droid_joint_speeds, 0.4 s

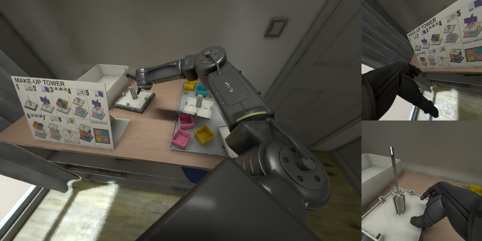R joints 100 32 -121 72 56 -48 127, 730 -230 110, 43 33 -84, 61 -79 0, 30, tips 13 10 105, 13 69 106, 6 37 62, -8 34 56, -18 33 50. L joints -25 127 30 118 88 -50 57, 504 264 248, 0 0 -100, -100 0 0, 81, tips 13 10 103, 18 -89 104, 3 -90 105, -11 -90 102, -24 -88 86. Torso joints 699. Base. Head -38 49. Camera 116 -48 526, 52 -40 -76, -61 -79 0

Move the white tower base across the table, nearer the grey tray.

[-0.08, -0.17, -0.05, -0.29, 0.10, 0.09, -0.01, 0.63, 0.000, 0.000, 0.000, 0.000, 0.000, 0.000, 0.000, 0.000, 0.000, 0.000, 0.000, 0.000, 0.000, 0.000, 0.000, 0.00, 0.00, 0.00, 0.00, 0.01, 0.00, 0.00, 0.00, 0.000, 0.000, 0.000, 0.000, 0.000, 0.000, 0.000, 0.000, 0.000, 0.000, 0.000, 0.000, 0.000, 0.000, 0.000, -0.002, 0.000, 0.000, 0.000, 0.00, 0.00]
